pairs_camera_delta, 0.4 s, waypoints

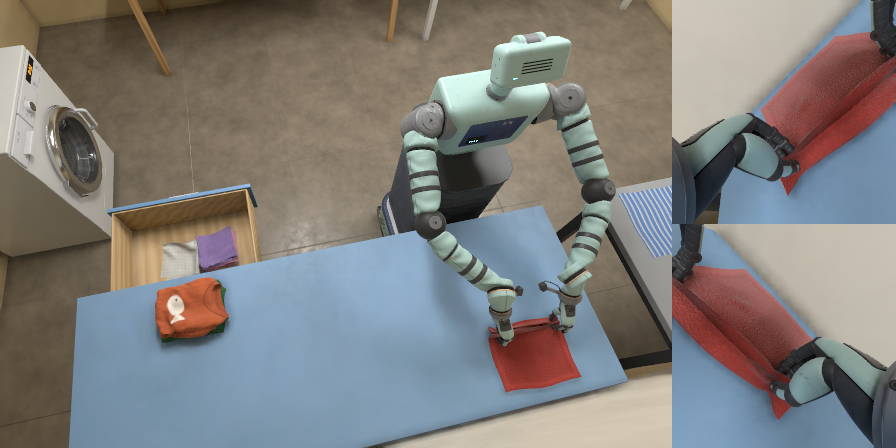R 532 357 1309, 7 42 90, 22 88 -43, 5, tips 14 33 102, 18 50 104, 3 51 104. L 713 324 1324, -7 45 89, -21 -88 43, 10, tips 13 -29 105, 18 -50 106, 4 -51 105. Base. Camera 2147, 0 -43 -90

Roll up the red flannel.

R: position x=+0 y=-1 z=+1 rotation rx=+0.1 ry=+0.0 rz=+0.0 grip=-5 thumb thumb_x=+0 thumb_y=+11 thumb_z=-4 index index_x=-1 index_y=-9 index_z=-3 middle middle_x=+0 middle_y=-3 middle_z=-1 | L: position x=+0 y=-1 z=+3 rotation rx=-0.3 ry=+0.0 rz=+0.0 grip=-10 thumb thumb_x=+2 thumb_y=-19 thumb_z=-7 index index_x=-1 index_y=+15 index_z=-5 middle middle_x=+0 middle_y=+7 middle_z=-2 | base forward=+0 left=+0 turn_left=+0.0
